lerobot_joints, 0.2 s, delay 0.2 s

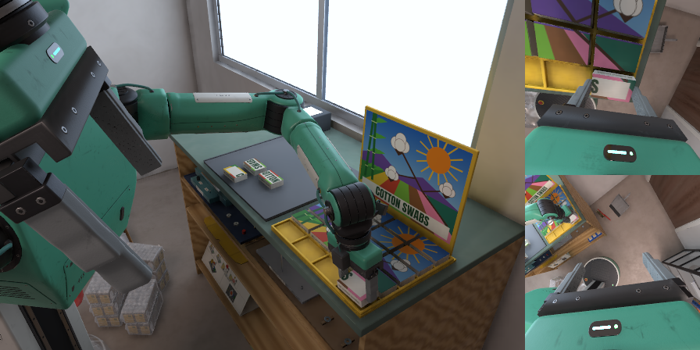R joints -1 122 46 114 -47 87 -151, 409 -299 520, 34 19 -92, 30 -95 -8, 110. L joints 81 30 -93 96 -107 82 -72, 615 106 43, 13 3 -99, 63 -77 7, 74. Torso joints 612. Base. Camera 537 -505 673, -15 84 -51, 99 15 -5
{"right_j1.pos": -0.9, "right_j2.pos": 122.2, "right_j3.pos": 45.6, "right_j4.pos": 113.9, "right_j5.pos": -46.8, "right_j6.pos": 86.8, "right_j7.pos": -150.8, "right_grip.pos": 100, "left_j1.pos": 81.0, "left_j2.pos": 30.0, "left_j3.pos": -92.8, "left_j4.pos": 96.4, "left_j5.pos": -106.6, "left_j6.pos": 81.9, "left_j7.pos": -72.2, "left_grip.pos": 68, "t1.pos": 612.3, "forward.pos": 0.0, "left.pos": 0.0, "turn_left.pos": 0.0}

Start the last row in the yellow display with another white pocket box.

{"right_j1.pos": -0.9, "right_j2.pos": 122.2, "right_j3.pos": 45.6, "right_j4.pos": 113.9, "right_j5.pos": -46.8, "right_j6.pos": 86.8, "right_j7.pos": -150.8, "right_grip.pos": 100, "left_j1.pos": 79.6, "left_j2.pos": 28.9, "left_j3.pos": -91.6, "left_j4.pos": 90.9, "left_j5.pos": -99.7, "left_j6.pos": 83.3, "left_j7.pos": -77.8, "left_grip.pos": 82, "t1.pos": 612.3, "forward.pos": 0.0, "left.pos": 0.0, "turn_left.pos": 0.0}
